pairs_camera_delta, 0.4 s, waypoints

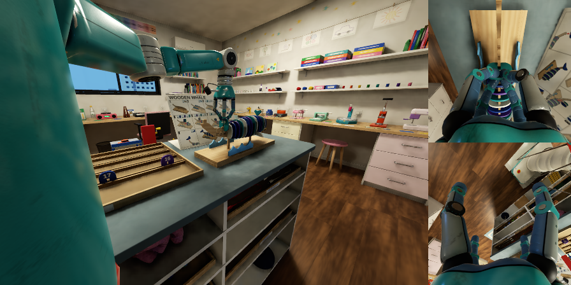R 353 -67 -88, 0 95 30, -62 -23 75, 126, tips 0 -73 123, 72 0 123, 0 72 123, -72 0 123. L 41 -103 598, 0 95 31, -100 -2 6, 6, tips 0 9 122, 10 0 122, 0 -10 122, -10 0 122. Base. Head 52 17. Camera 1089, 0 -95 -30

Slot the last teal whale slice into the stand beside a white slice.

R: position x=+0 y=+0 z=+0 | L: position x=+1 y=+2 z=+2 grip=-6 thumb thumb_x=+0 thumb_y=-16 thumb_z=-10 index index_x=-22 index_y=+2 index_z=-15 middle middle_x=-1 middle_y=+23 middle_z=-16 ring ring_x=+23 ring_y=+2 ring_z=-16 | base forward=+0 left=+0 turn_left=+0.0
